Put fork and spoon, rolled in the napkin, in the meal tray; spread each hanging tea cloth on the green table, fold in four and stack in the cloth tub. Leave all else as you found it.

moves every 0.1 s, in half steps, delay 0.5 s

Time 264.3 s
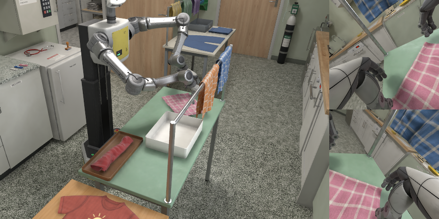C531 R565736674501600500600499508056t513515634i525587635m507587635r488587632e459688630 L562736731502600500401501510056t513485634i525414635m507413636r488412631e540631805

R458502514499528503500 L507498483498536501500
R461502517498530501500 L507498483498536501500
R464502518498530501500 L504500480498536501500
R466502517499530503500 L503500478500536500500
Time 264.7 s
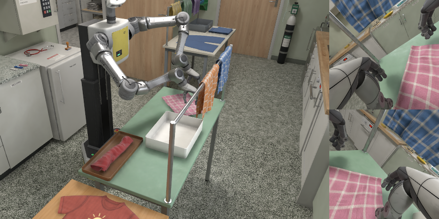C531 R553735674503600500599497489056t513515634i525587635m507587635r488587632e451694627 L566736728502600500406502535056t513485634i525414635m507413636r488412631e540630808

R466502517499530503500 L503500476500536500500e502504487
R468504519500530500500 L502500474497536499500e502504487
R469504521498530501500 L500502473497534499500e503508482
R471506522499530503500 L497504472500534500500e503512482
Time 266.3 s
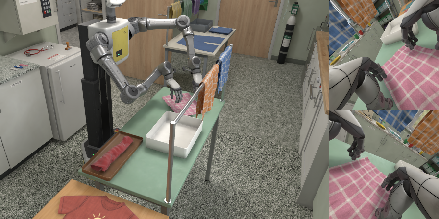C531 R530739689502600497559497419056t513515634i525587635m507587635r488587632e457707646 L568739707502600498478502598056t513485634i525414635m507413636r488412631e541635797

hold
R498498501
R500498500
R501498502
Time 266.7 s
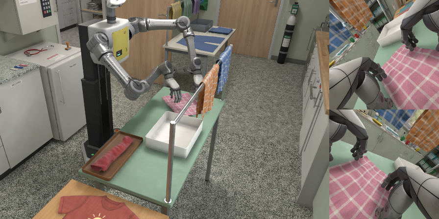C531 R529740690501600497556497417056t513515634i525587635m507587635r488587632e461701643 L568739706501600498483502598056t513485634i525414635m507413636r488412631e541635796

hold
R498498501
hold
hold
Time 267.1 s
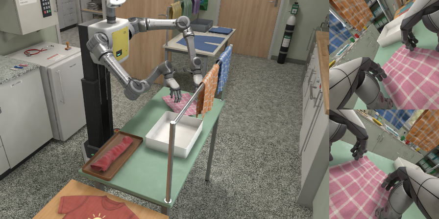C531 R529739690501600498556498417056t513515634i525587635m507587635r488587632e461701643 L568739706501600498483502598056t513485634i525414635m507413636r488412631e541635796

R497504499 L496504499
R495510497 L494510500
R493518498500498500500 L492518501
R493526498 L490524501500498500500
R493534498500496500500 L489534499500496500500
R495538497 L491538499
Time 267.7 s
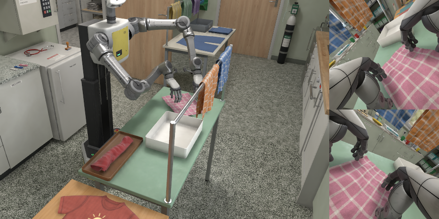C531 R530740690501600498556498417056t513515634i525587635m507587635r488587632e461701644 L568740706501600498483502598056t513485634i525414635m507413636r488412631e541636796

R497536497e493506498 L494538500500498500500
R497532499 L498530501
R498522501 L498522501
R496516501 L496514501
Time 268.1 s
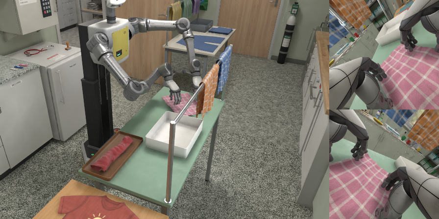C531 R529745690501600498557498418056t513515634i525587635m507587635r488587632e459703643 L566745706501600498481502598056t513485634i525414635m507413636r488412631e541640796

L498506501
hold
hold
hold
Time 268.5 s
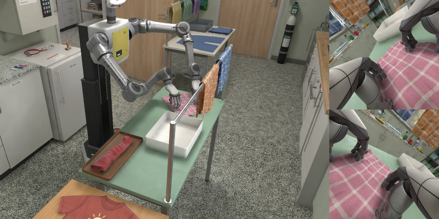C531 R529752690501600497558498418056t513515634i525587635m507587635r488587632e457705643 L566752706501600498480502598056t513485634i525414635m507413636r488412631e541647796

Rt501504501i500496500m500496500r500496500 Lt501497500i500503500m500504500r500503500
Rt501506501i500495500m500495500r500495500 Lt501495500i500505500m500505500r500505500
Ri500495500m500495500r500495500 Lm500505500
Rt501505500i500495500m500495500r500495500 Li500504500m500505500r500505500
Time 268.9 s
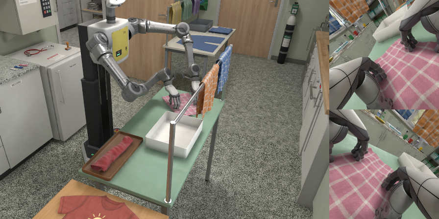C531 R529752690501600498558498418055t513516634i525587635m507587635r488587632e457705643 L566752705501600498480502598055t513485634i525414635m507413635r488412631e541647796

Rt501505500i500495500m500495500r500494500 Lt501496500i500504500m500505500r500505500
Rt501505500i500495500m500495500r500494500 Lt501496500i500504500m500505500
Rt501505500i500495500m500495500r500494500 Li500504500m500505500r500504500
Rt501506500i500495500m500495500r500494500 Lt501495500i500504500m500505500r500504500
Rt501507500i500495500m500495500r500494500 Li500504500m500505500r500504500
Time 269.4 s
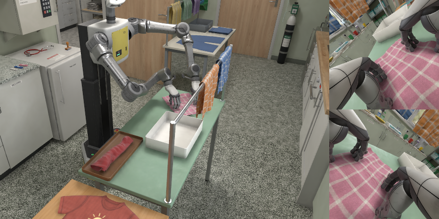C531 R528752690500600498558498418049t513517635i525582635m506582635r488582632e457705643 L566752706501600498480502598049t513483634i525418635m507418635r488417631e541647796

Ri500495500m500495500r500494500 Lt501495500i500504500m500505500r500504500
Rt501507500i500495500m500495500r500494500 Lt501495500i500504500m500506500r500504500
Rt501508500i500495500m500495500r500494500 Lt501495500i500504500m500506500r500504500
Rt501508500i500495500m500494500r500494500 Lt501495500i500504500m500506499r500504500
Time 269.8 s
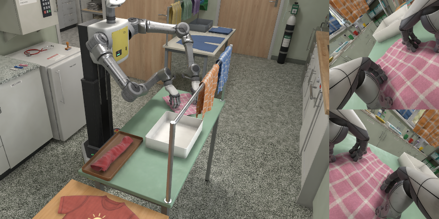C531 R528752690500600498558498418041t513518635i525575635m506576635r488575632e457705643 L566752706501600498480502598042t513481634i525423635m507424635r488422631e541647796

Rt502509499i500494500m500494500r500494500 Lt501495500i500504500m500506499r500504500
Rt502509499i500494500m500494500r500494500 Lt501494500i500504500m500506500r500504500
Rt501509500i500494500m500494500r500494499 Li500504500r500504500
Rt501507500i500494500m500494500r500494499 Lt501494500i500504500m500505500r500504500
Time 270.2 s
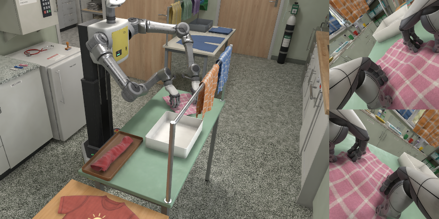C531 R529752690500600498558498418032t514521635i525569636m506570636r488567632e457705643 L566752706501600498480502598033t514478634i525428635m507430636r488427631e541647796

Rt501506500i500494500m500494500r500494500 Lt501494500i500504500m500506500r500504500
Rt501507500i500494500m500494500r500495500 Lt501494500i500504500r500504500
Rt501507500i500493499m500494500r500496500 Lt501493500i500504500m500506500r500504500
Rt501508499m500494499 Lt501493500i500504500m500506499r500504500
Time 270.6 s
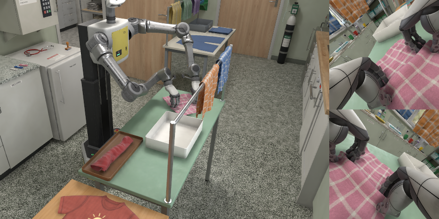C531 R529752690501600498558498418018t515529634i525563636m507563636r488560632e457705643 L566752706501600498480502598025t514475634i525432635m507436635r489432631e541647796

Rt501510497i498494498m500496498 Lt501492500i500505500m500507499r500504500
Rt503522493i496489495m499493496 Lt501492499i500505500r500504500
Rt504531488i495484493m499491495 Lt501497499i500505500r500504500
Rt504533487i496483492 Li500506500m499504499r500505500
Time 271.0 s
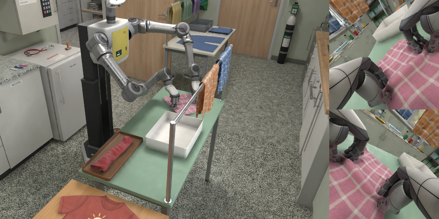C531 R529752690501600498558498418007t516534635i525556636m507557636r488553631e457705643 L566752706501600498480502598015t515471635i525437635m507441636r489437631e541647796

Rt504532487 Li500506499m499502499r500505500
Rt504532487 Lt501492499i499503499m499503499r500505500
Rt504531487 L499506503t502481495i498507496m499505497
Rt504531487 Lt503471490i497512494m499508496
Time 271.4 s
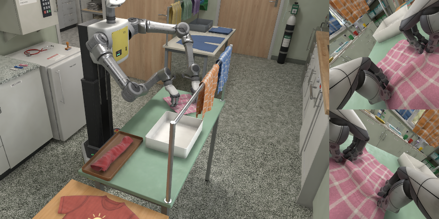C531 R529752690501600498558498418001t516536635i524552635m507554635r488551631e457705643 L566752706501600498480502598006t516466635i525442636m507446636r489442631e541647796

Rt504531487 Lt504468487i497515493m499510495
Rt504531487 Lt503470488
Rt504531487 Lt503471488i495513494
Rt504531487 Lt503470488i493511495m501510495
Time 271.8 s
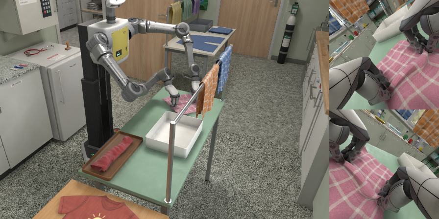C531 R529752690501600498558498418000t516537635i524552635m507554635r488551631e457705643 L566752705501600498480503598005t516467635i525446636m506447636r489447631e541647796

Rt504531487 Lt503470488
Rt504531487 Lt503470488i495513494
Rt504531487 Lt503470488i496514494
Rt504531487 Lt503470488i497515493
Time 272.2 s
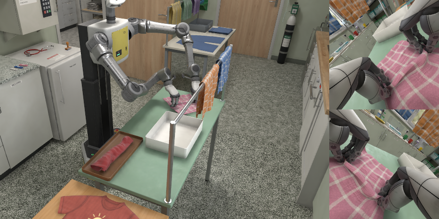C531 R529752690501600498558498418000t516537635i524552635m507554635r488551631e457705643 L565752705501600498480502598000t516464634i528449634m504447636r489448631e541647796

Rt504531487 Lt503470488
Rt504531487 Lt503470488i494514494
Rt504531487 Lt504470488
Rt504531487 Lt504469487
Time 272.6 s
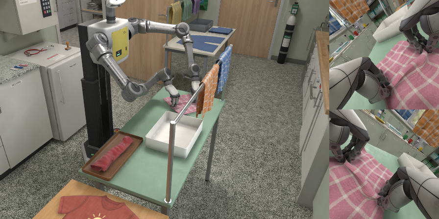C531 R529752690501600498558498418000t516537635i524552635m507554635r488551631e457705643 L565752705501600498480502598000t516463634i521446635m507447636r489448631e541648796

Rt504531487 Lt504468487
Rt504531487 Lt504468487
Rt504531487 Lt504468487
Rt504531487 Lt504468487
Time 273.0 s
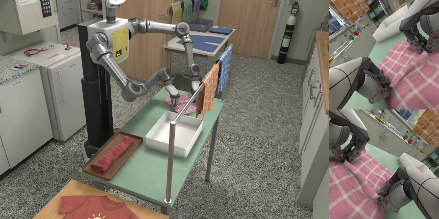C531 R529752690501600498558498418000t516537635i524552635m507554635r488551631e457705643 L566752705501600498480503598000t516463634i528449635m507447636r489449631e541647796

Rt504531487 Lt504468487
Rt504531487 Lt504468487
Rt504531487 Lt504468487
Rt504531487 Lt504468487
Rt504531487 Lt504468487
Rt504531487 Lt504468487
Rt504531487 Lt504468487
Rt504531487 Lt504468487
R497504499t504531487 L499502503t504468487
R497496499t504531487 L499494503t504468487
R497482499t504531487 L501480502t504468487
R497464499t504531487 L501462502t504468487
R497448499499498498500t504531487 L496448501t504468487
R496440499499496498500t504531487e513472487 L496438501500496500500t504468487
R498436494500492500500t504531487e515464480 L496434499500492500500t504468487
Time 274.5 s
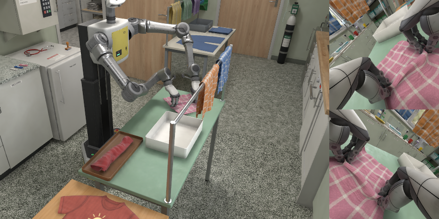C531 R529752690501600498558498418000t516537635i524552635m507554635r488551631e457705643 L565752705501600498480502598000t516463635i528449635m507447636r489448631e541647796

R502434487500486500500t504531487 L497434499500486500500t504468487
R504438480500484500500t504531487 L496438499500484500500t504468487
R507440475500484500500t504531487 L495438497500484500500t504468487
R507440470500484500500t504531487 L493440498500484500500t504468487
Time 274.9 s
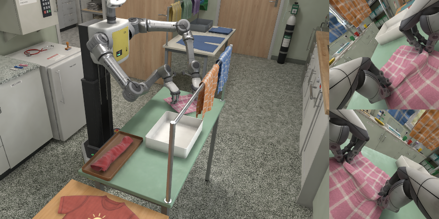C531 R529743690502600498559497419000t516538635i524553635m507554635r488551631e459702642 L565743706501600498479503598000t516463635i528449635m507447636r489449631e541638797

R507440468500482500500t504531487 L492442496500484500500t504468487i493513494
R505442469500480500500t504531487e493454460 L490444495502482499500t504468487
R503442470500478500500t504531487e490450457 L487442494502478499500t504468487
R502442468500476500500t504531487 L485442492502476499500t504468487i497516492
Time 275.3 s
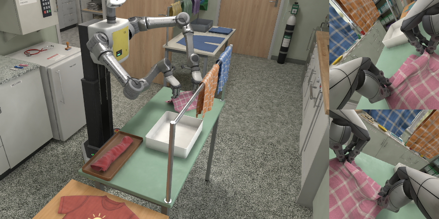C531 R530730686502600498567497425000t516538635i524553635m507554635r488551631e460695636 L565730705501600497469503595000t516463635i528449635m507446636r489449631e539626798

R502444466500476500500t504531487 L480444492500476500500t504468487i498517492
R500444462500474500500t504531487 L475444489500476500500t504469487
R498446463500474500500t504531487 L471446488500474500500t504469487
R498448461500474500500t504531487 L468448487502474499500t504469487e477456476
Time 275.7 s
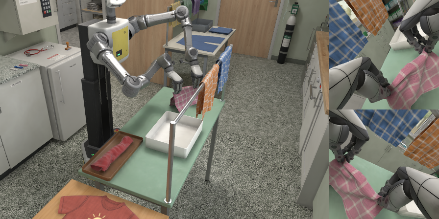C531 R532718680502600498576497435000t516538635i524553635m507554635r488551631e458685628 L564718704502600498457503590000t516463635i522447635m507447636r489449631e536614796

R498450461500474500500t504531487 L468452487502474499500t504469487e481464481
R498452461500474500500t504531487 L468454485502474499500t504469487e486474482
R497456459500474500500t504531487 L467456481499474498500t504469487e489480480
R496462461500476500500t504531487 L467462481500476500500t504469487e488484477
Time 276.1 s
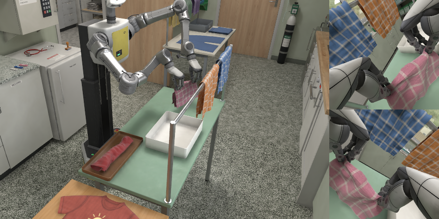C531 R532707672502600498587497450000t516538635i524553635m507554635r488551631e453677619 L559707702502600498441503581000t516462635i525447635m507446637r489449631e532602793

R495468466500480500500t504531487 L469468481500480500500t504469487
R493476473500484500500t504530487 L472476484502484499500t504469487
R496482480500488500500t504530487 L480482490502488499500t504469487
R496488489500492500500t504531487 L486488496500492500500t504469487
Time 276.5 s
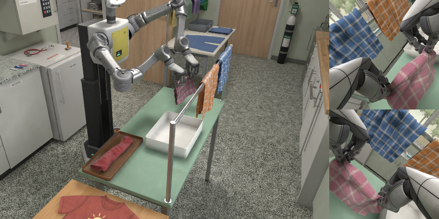C531 R532698664502600498594498467000t516538635i524553635m507554635r488551631e446669611 L553698699502600498427503568000t516462635i525447635m507446637r489449631e529596790

Rt504531487 L494494500t504469487
Rt504531487 Lt504469487
Rt504530487 Lt504469487
Rt504530487 Lt504469487
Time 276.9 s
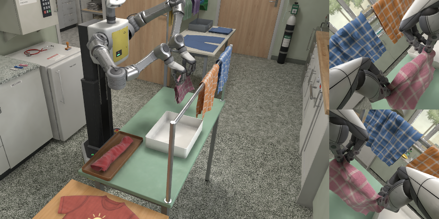C531 R531692658502600499598498479000t516538635i524553635m507554635r488551631e440664607 L548692695502600499419502559000t516462635i525447635m507446637r489449631e525591785

Rt504531487i496483492 Lt504469487
Rt504531487 Lt504469487
Rt504530487 Lt504469487
Rt504531487m499490495 Lt504469487
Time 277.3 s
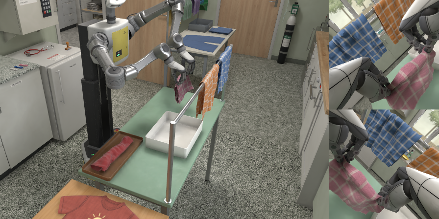C531 R531692657502600499598498480000t516538635i524553635m507554635r488551631e439663606 L547692694502600499418503557000t516462635i525447635m507446637r489449631e525591784

Rt504531487 Lt504469487
Rt504531487 Lt504469487
Rt504531487 Lt504469487
Rt504531487 Lt504469487
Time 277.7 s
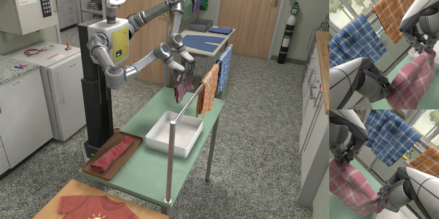C531 R531692657502600499598498480000t516538635i526552635m507554636r488551631e439663606 L547692694502600499418503558000t516462635i525447635m507446637r489449631e525591784

Rt504531487 Lt504469487 B500499500
Rt504531487 Lt504469487 B500493500
Rt504531487 Lt504469487 B499483500
Rt504531487 Lt504469487 B498471500
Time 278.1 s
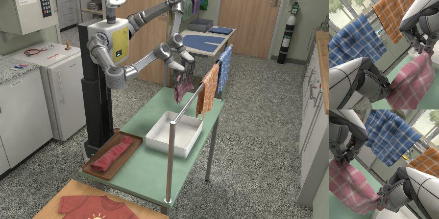C531 R531692657502600499598498480000t516538635i526552635m507554636r488551631e439663606 L547692694502600499418503558000t516462635i525447635m507446637r489449631e525591784

Rt504531487 Lt504469487 B497460500
Rt504531487 Lt504469487 B496450500
Rt504531487 Lt504469487 B495443499
Rt504531487 Lt504469487 B495438499
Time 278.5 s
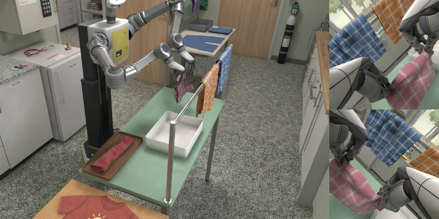C531 R531692656502600498598498480000t516538635i526552635m507554636r488551631e438663604 L546692693502600498418503558000t516462635i525447635m507446637r489449631e524591782

Rt504531487 Lt504469487 B496435499
Rt504531487 Lt504469487 B496432500
Rt504531487 Lt504469487 B495433500
Rt504531487 Lt504469487 B495435500
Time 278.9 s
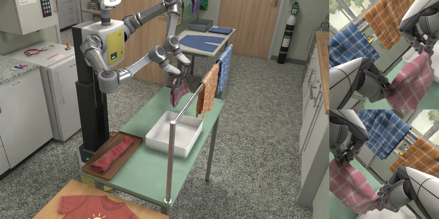C531 R521692638502600499598498480000t516538635i526552635m507554636r488551631e429663586 L537692675502600499418503558000t516462635i525447635m507446637r489449631e515591764

Rt504531487 Lt504469487 B495441499
Rt504531487 Lt504469487 B496447499
Rt504531487 Lt504469487 B497455499
Rt504531487 Lt504469487 B498465500
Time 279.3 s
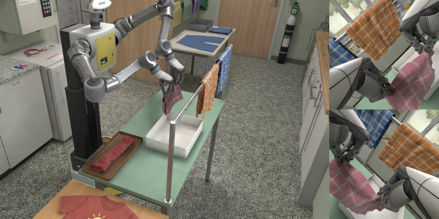C531 R509692613502600499598498480000t516538635i526552635m507554636r488551631e416663562 L524692650502600499418502558000t516462635i525447635m507446637r489449631e503591740

Rt504531487 Lt504469487 B498476500
Rt504531487 Lt504469487 B499487500
Rt504531487 Lt504469487
Rt504531487 Lt504469487
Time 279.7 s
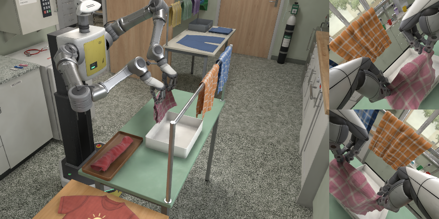C531 R498692592502600499598497480000t516538635i526552635m507554636r488551631e406663542 L513692629503600499418503558000t516462635i525447635m507446637r489449631e492591720

Rt504531487 Lt504469487
Rt504531487 Lt504469487
Rt504531487 Lt504469487
Rt504531487 Lt504469487
